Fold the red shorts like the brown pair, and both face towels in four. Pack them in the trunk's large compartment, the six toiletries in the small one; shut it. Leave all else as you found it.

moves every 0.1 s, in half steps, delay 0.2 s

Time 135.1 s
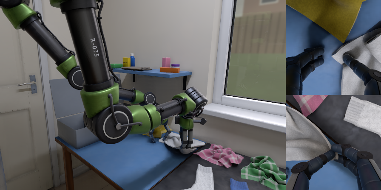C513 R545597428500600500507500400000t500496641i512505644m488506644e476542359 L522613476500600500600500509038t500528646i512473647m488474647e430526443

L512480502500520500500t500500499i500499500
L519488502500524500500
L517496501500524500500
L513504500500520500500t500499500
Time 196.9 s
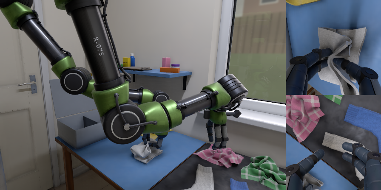C513 R568581406505600507507507400035t500474646i512526647m488525647e485541357 L508605443461582541559557443001t500507640i512489645m488488645e437523425

hold
hold
hold
hold
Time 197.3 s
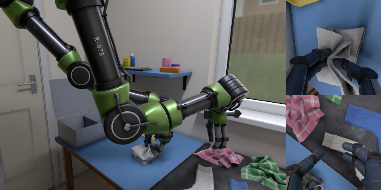C513 R568581406505600507507507400035t500474646i512526647m488525647e485541357 L509606442458578546557562446001t500507640i512489645m488489645e441520423

L492500509494500495500
L486498517488500490500
L476500527480500486500
L470500530477502484500
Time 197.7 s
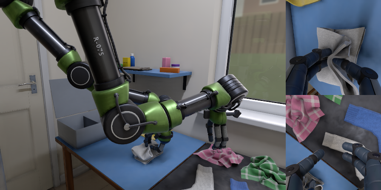C513 R568581406505600507507507401035t500474646i512526647m488525647e485541357 L509606442459579544558561445001t500507640i512489645m488489645e439522424

L468502533478502482500
L469504532478502482500
L472508531480502484500
L476510527481500485500t500481490
